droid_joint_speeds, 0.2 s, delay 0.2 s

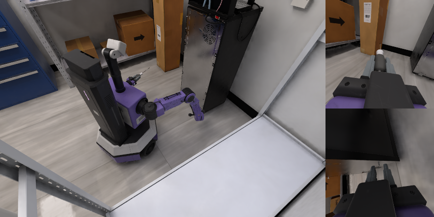R joints 98 25 -8 78 -74 58 67, 611 -394 103, 79 29 -54, -26 -63 -73, 23. L joints 29 84 105 132 -75 73 -82, 487 300 291, 100 0 0, 0 -100 -5, 29. Torso joints 97. Base. Camera -403 -727 1312, 51 41 -76, 60 -80 -3

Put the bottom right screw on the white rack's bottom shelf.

[0.00, 0.00, 0.00, 0.00, 0.00, 0.00, 0.00, 0.76, 0.00, 0.00, 0.00, 0.00, 0.00, 0.00, 0.00, 0.79, 0.000, 0.000, 0.000, 0.00]
